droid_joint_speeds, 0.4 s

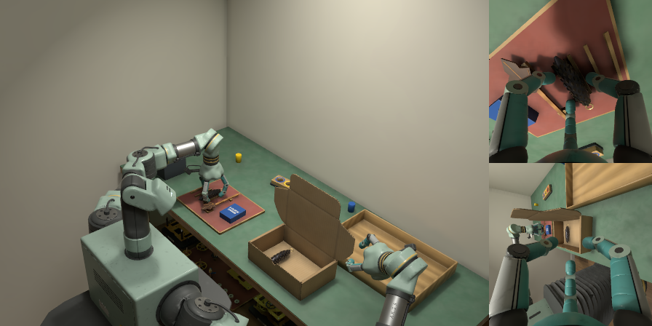R joints 65 57 -30 93 -103 100 -47, 548 -278 1041, 35 74 -58, -47 -39 -79, 44, tips 0 -31 147, 26 15 147, -26 15 147. L joints 86 49 -83 59 -131 112 62, 584 458 831, 0 0 -100, 2 100 0, 55, tips 0 36 147, 31 -17 147, -31 -18 147. Torso joints 255. Base. Camera -423 -902 2016, 56 65 -52, 77 -64 2

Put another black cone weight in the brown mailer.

[0.00, 0.00, 0.00, 0.00, 0.00, 0.00, 0.00, 0.69, 0.000, 0.000, 0.000, 0.000, 0.000, 0.000, 0.000, 0.000, 0.000, 0.00, 0.00, 0.00, 0.00, 0.00, 0.00, 0.00, 0.75, 0.000, -0.029, 0.000, -0.027, 0.015, 0.000, 0.026, 0.015, 0.000, 0.000, 0.000, 0.000, 0.000]
